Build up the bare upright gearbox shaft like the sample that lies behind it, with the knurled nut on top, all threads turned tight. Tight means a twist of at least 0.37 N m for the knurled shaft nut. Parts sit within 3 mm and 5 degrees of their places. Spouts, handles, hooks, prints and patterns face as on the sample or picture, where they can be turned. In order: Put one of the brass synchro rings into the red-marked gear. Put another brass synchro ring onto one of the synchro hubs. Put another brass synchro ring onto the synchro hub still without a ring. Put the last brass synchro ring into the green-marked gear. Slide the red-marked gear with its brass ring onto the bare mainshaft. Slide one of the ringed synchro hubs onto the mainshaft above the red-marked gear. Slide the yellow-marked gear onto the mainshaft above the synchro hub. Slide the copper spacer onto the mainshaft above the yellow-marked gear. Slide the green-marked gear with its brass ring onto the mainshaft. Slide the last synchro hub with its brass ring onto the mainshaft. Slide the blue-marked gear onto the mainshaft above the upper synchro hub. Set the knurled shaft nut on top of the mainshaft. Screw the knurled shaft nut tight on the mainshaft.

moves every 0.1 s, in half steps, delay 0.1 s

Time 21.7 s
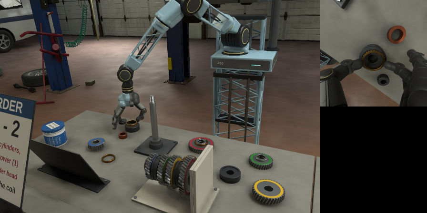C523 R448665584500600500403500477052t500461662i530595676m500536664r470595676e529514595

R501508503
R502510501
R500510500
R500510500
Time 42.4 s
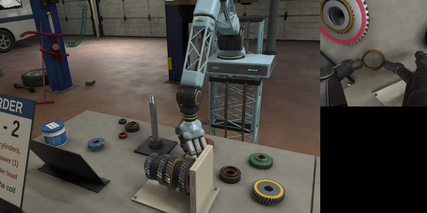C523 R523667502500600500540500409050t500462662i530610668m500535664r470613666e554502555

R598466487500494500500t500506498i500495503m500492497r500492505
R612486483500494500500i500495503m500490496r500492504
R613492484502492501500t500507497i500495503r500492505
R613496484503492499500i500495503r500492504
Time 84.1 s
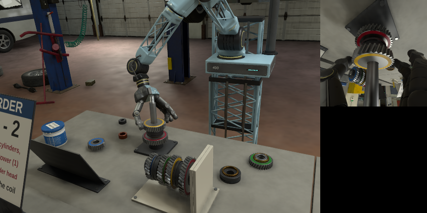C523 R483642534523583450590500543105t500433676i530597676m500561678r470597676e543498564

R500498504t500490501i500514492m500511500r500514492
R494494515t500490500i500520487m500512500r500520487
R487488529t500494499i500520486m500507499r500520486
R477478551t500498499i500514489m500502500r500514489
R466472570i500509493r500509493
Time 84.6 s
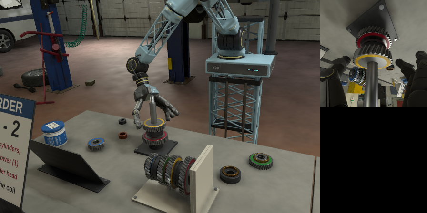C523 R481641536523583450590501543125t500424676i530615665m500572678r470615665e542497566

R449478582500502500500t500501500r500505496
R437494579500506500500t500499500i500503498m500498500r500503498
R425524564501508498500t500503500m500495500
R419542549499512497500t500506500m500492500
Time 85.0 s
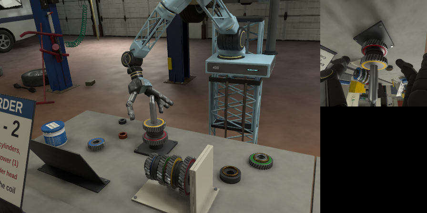C523 R472637551522583449591501541126t500423676i530625657m500572678r470624657e535496572

R416556541498514499500t500509500m500490500
R415556540497514501500t500511500m500489500
R417556539499514502500t500509500m500489500
R418556538499514502500t500508500m500489500
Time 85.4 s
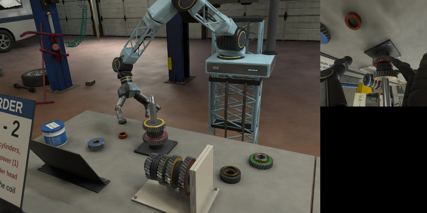C523 R455647560519582447594500533107t500431676i530624658m500561678r470625657e520508575

R427560529499514502500t500507500m500489500
R439560519497512501500t500508500m500488500
R464552503t500509500m500490500
R486538492499504502500t500509500m500495500
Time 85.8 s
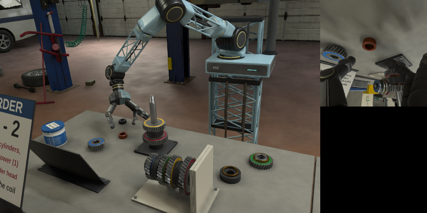C523 R440659566515582445597500525085t500439676i530624658m500547678r470625657e507521578

R499518490t500509500m500496500
Rt500509500m500498500
Rt500510500
Rt500506499i500499500m500489498r500499501
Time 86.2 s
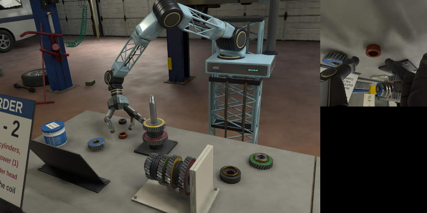C523 R438664565513582444597500523068t500450676i530624658m500541678r470625657e505525578

Rt500500499i500501499m500499500r500500499
R501504498t500502500m500500501
R501516498t500504500m500503501r500501499
R499528497t500506499i500500499m500492498r500501499
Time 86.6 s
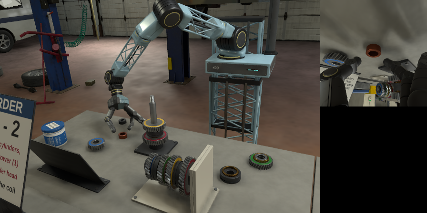C523 R438664565513582444597501523060t500454676i530622659m500538678r470622660e505525578

R499532497t500501500m500500499r500502498
R500528500t500502500i500503498m500502500r500504497
R500516500i500503497
hold
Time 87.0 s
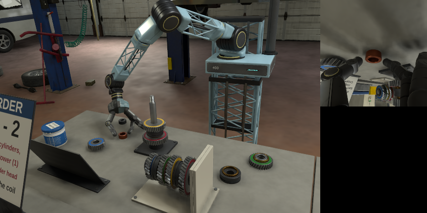C523 R438670565513582444597500523055t500458675i530619662m500536677r470621661e503529578

Ri500505496
Ri500505496
Rt500502500i500506495m500498500
Rt500504500m500495500
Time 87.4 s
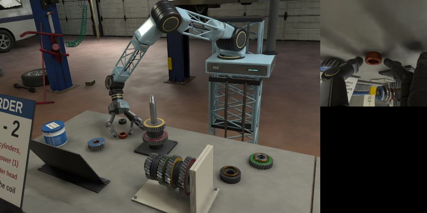C523 R438671565513582444597501523056t500459675i530621660m500538678r470624657e503530578

R500502500t500504500
Rt500504500i500501499m500495500
Rt500504500m500495500
Rt500504500m500496500
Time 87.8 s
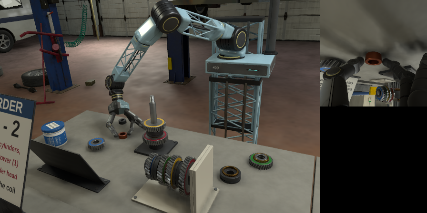C523 R438671565513582444597501523047t500463676i530624658m500533678r470625657e503530578

Rt500504500m500496500
Rt500501500m500498500
R500498500t500504499i500499500m500492498r500497503
R502496501t500508498i500496504m500486496r500493506
R500492500t500510497i500492506m500484495r500493506
R500478500t500511497i500492506m500484495r500492506
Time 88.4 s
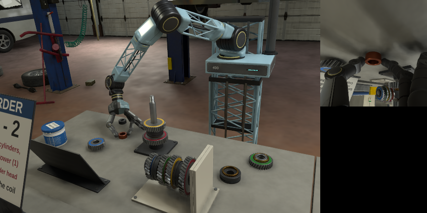C523 R438671565513582444597501523040t500466676i530620662m500529678r470622659e503530578

R501460498i500492506r500492506e517476493
R506434497i500492505r500492506
R515414490500498500500i500493505r500492505
R525398484501496498500i500494503r500492505
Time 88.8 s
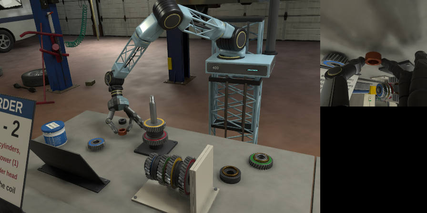C523 R438663565513582444597501523039t500466675i530610669m500529678r470612667e506525577

R537394474501494498500i500495503r500493504
R546396466500492500500i500498501r500492504
R552398462500490500500i500496502
R555400462501490498500i500497501r500494503
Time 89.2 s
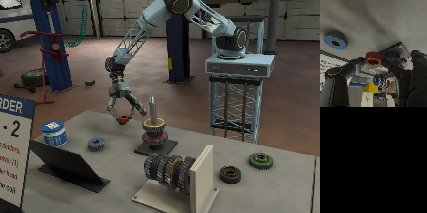C523 R445643560515582445596501526039t500466675i530604673m500529678r470603673e518508576

R555400462501492498500i500497501r500494502
R556400460501492498500i500497501
R555400462500490500500i500495502
R553400461498490499500
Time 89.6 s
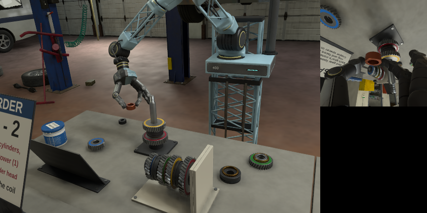C523 R456622552518582446595501532039t500466675i530599674m500529678r470595676e533493577

R556404460499490497500
R561412455501490498500
R568430450500490500500
R572462448498492499500e562468504
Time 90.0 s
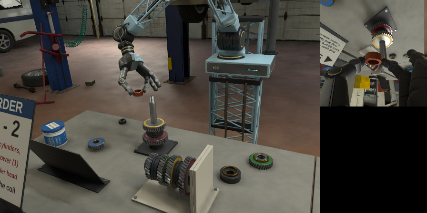C523 R468603544521582447592500538039t500466675i530596676m500529678r470594676e548480581

R566490454499494497500
R549504465501496498500
R530506478500496500500
R514504492
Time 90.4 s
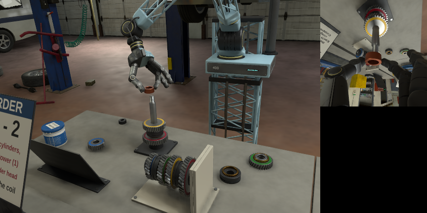C523 R481599535524582448591500542039t500466675i530596676m500529678r470594676e558475581

R504502497
hold
hold
R499510502
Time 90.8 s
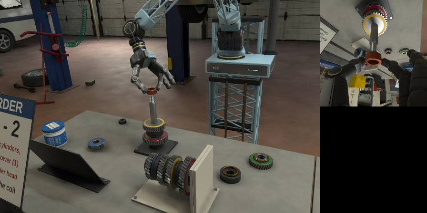C523 R483599534524582448590500543039t500466675i530596676m500529678r470594676e559475581

R497522501
R497530501
R500530500
R502530501
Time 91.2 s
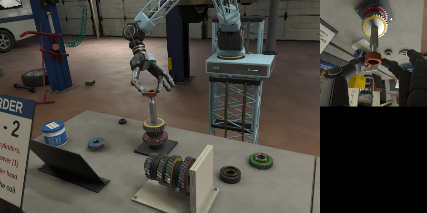C523 R482603534524582448590500543039t500466675i530596676m500529678r470594676e557477580

R502530501
R500530500
R500530500
R499532502
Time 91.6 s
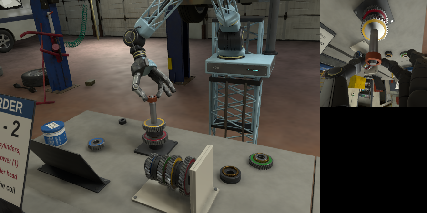C523 R482609534524582448590500543039t500466675i530596676m500529678r470594676e555480577

R500536500
R500550500
R499566502
R499576502
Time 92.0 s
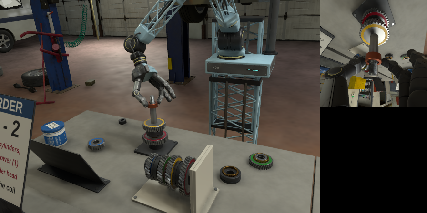C523 R482617534524582448590500543039t500466675i530596676m500529678r470594676e552484574

R499574502
R499558502e479536475
R499540502
R500526500
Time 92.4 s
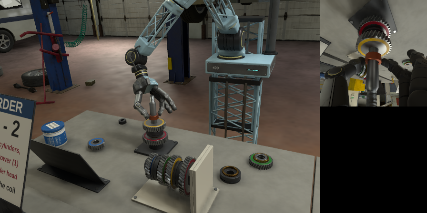C523 R482632534525582448590500543039t500466675i530595676m500529678r470594676e546492569

R499518502
hold
hold
hold
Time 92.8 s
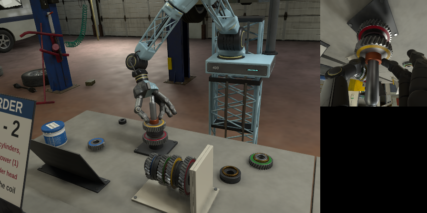C523 R482636534524582448590500543039t500467675i530595676m500529678r470594676e544495567

Rt500505499m500492498
Rt500501500m500499500
Rt500499500m500501500
hold
Rt500499500
R499498502t500499500i500502499m500501500r500502499
R494492515t500494500i500505497m500506500r500506498
R489486533t500490500i500515492m500510500r500517491
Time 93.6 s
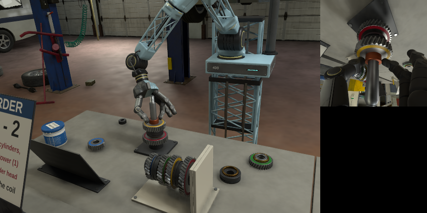C523 R482636534524582448590500543044t500465675i530596676m500532678r470594676e544494567

R494476558500498500500t500493500i500520488m500507500r500520489
R510470574500494500500t500499500i500519488m500501500r500519488
R546474575500490500500t500499500i500513490m500502500r500513490
R579480563501486498500t500495500i500508493m500505500r500508493
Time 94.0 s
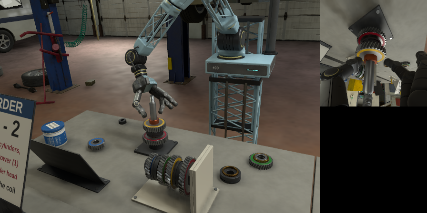C523 R481632544525582449590501544058t500458675i530616664m500539678r470616664e543490572

R600486554501482498500t500491500i500505496m500509500
R605486550501482498500t500489500m500511500r500503497
R605486550501482498500t500488500i500501499m500511500e546458525
R605486546501480498500t500488500m500511500r500501499e547460523
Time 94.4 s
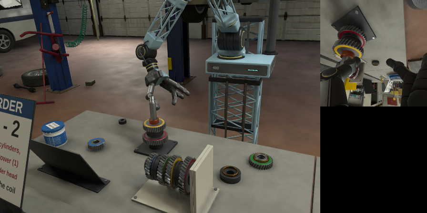C523 R499628556530582451584501553073t500451676i530625657m500547678r470623658e550481578

R609492534501478498500t500488500i500501499m500511500e548464521
R612498520501476498500t500488500i500503497m500511500e547470519
R613506497501474498500t500492500i500505496m500508500e547478505
R609512475501474498500
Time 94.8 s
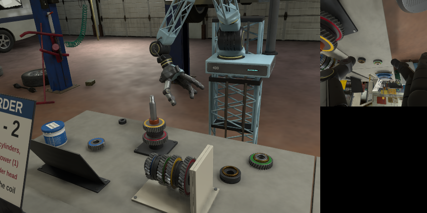C523 R521626564537582456576501565100t500437676i530622660m500561678r470624657e559473583

R599522451503474499500i500502498
R589528432501474498500
R578532419501474498500
R570534413500476500500
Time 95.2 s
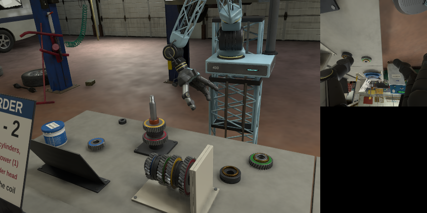C523 R542630556544582464563500578108t500433676i530625657m500565678r470624657e568473580

R565536410500476500500e538534446
R565534410498478499500e538536446
R565534410498478499500
R566534411500478500500
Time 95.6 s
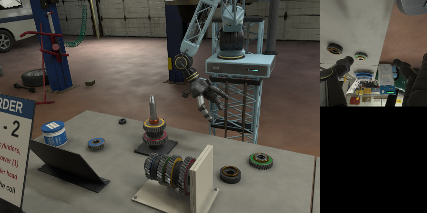C523 R556637538550582472549500587109t500433676i530624657m500565678r470624657e576479569

R565534410500478500500
R566534408498478499500
R566536408498478499500
R566534411497478501500
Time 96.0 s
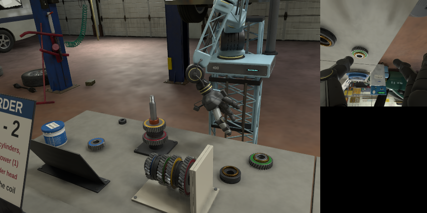C523 R570644520554582481534499594109t500433676i530625657m500565678r470624657e583487559

R566534411497478501500
R566534413498478499500e541554454
R562540420500480500500e538558455
R559546434499484502500e531554460
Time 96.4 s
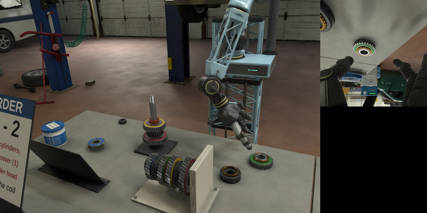C523 R584652502557582490518499598109t500433676i530625657m500565678r470624657e590497550

R545542459497490501500e518542471
R527532480
R510518494
hold
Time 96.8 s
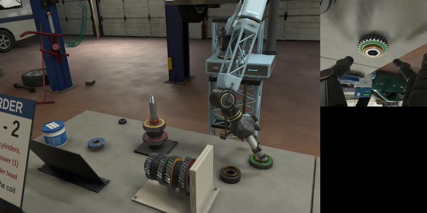C523 R593660492557582495509500600109t500433676i530624657m500565678r470624657e595507543

hold
hold
hold
hold
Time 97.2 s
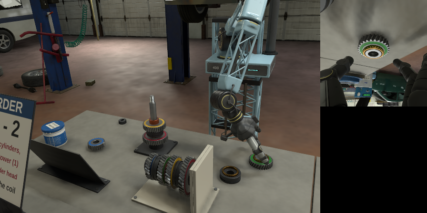C523 R594661492557582494510500600109t500433676i530624657m500565678r470624657e595507543

R497500501
hold
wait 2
R500512500t500502500m500499500
R501524498t500504500m500497500r500500501
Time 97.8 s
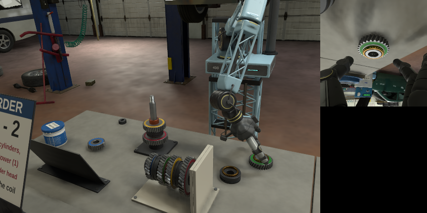C523 R593661492557582494510500600109t500433676i530624657m500565678r470624657e595507543

R501532498t500507500i500496504m500492500r500497503
R500532500t500500501i500500499m500499500r500500501
R499532502t500498500i500501499
R499528502r500501499
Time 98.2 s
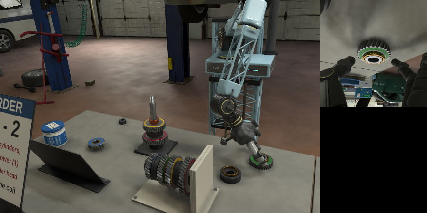C523 R594667492557582494510500600100t500437676i530622659m500560678r470623658e594511541

hold
Rr500502498
R500498500500500500500
hold
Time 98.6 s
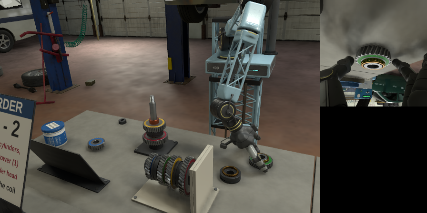C523 R594670492557582494510500600105t500435676i530625657m500563678r470622659e594514539

Rt500503500m500499500r500502498
R500502500t500506500m500496500
Rt500505500
Rm500496500
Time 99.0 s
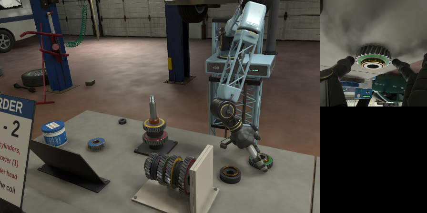C523 R594670492557582494510500600101t500437676i530625657m500561678r470622660e594514539

Rt500502500m500496500
Rt500502500m500496500
Rt500499500m500495500
Rt500498500m500495500
Rt500505501i500499501m500492500
Rt500518500i500494505m500474497r500499500
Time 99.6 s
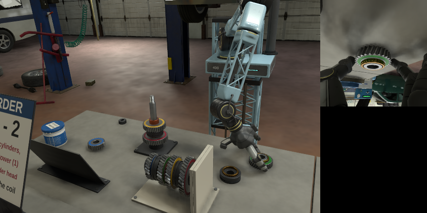C523 R594670492557582494510500600094t500438676i530625657m500555678r470622660e594514539

Rt500530497i500493506m500457491r500496503
R500496500t500532495i500492506m500453488r500493505
R500492500t500534495i500492506m500451487r500494504
R500480500i500492506r500497502
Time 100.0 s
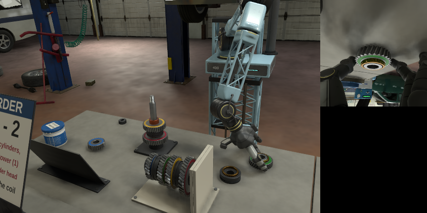C523 R594670492557582494510500600088t500442676i530617663m500553678r470611668e594514539

R497462501i500492505r500499500
R489436503500502500500i500492505
R476414510500506500500i500492505
R454404518500512500500i500492505m500450487
